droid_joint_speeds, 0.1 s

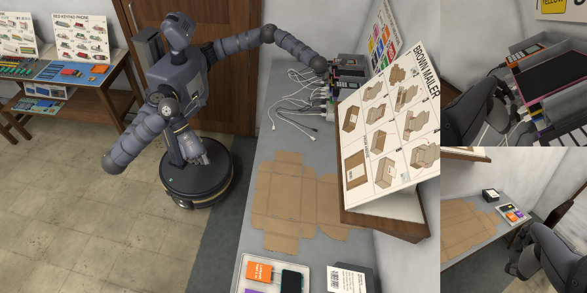R joints 81 86 -37 124 -101 104 -98, 417 -400 1041, 24 24 -94, 71 -70 0, 13, tips 17 28 106, 17 67 108, 6 43 74, -10 40 66, -22 39 60. L joints 109 30 -118 62 -109 99 -44, 675 387 909, 28 15 -95, 25 -96 -8, 2, tips 17 -34 106, 18 -58 108, 7 -45 63, -10 -43 55, -22 -42 50. Torso joints 520. Base. Camera 768 -863 1804, -34 54 -77, 88 46 -6

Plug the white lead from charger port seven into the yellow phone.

[0.00, 0.02, 0.00, 0.00, 0.01, -0.01, 0.00, 0.86, 0.000, 0.000, 0.000, 0.000, 0.000, 0.000, 0.000, 0.000, 0.000, 0.000, 0.000, 0.000, 0.000, 0.000, 0.000, -0.01, -0.05, 0.01, -0.08, 0.00, 0.00, -0.03, 0.99, 0.000, 0.000, 0.000, 0.000, 0.000, 0.000, 0.000, 0.000, 0.000, 0.000, 0.000, 0.000, 0.000, 0.000, 0.000, 0.000, 0.000, 0.000, 0.00]
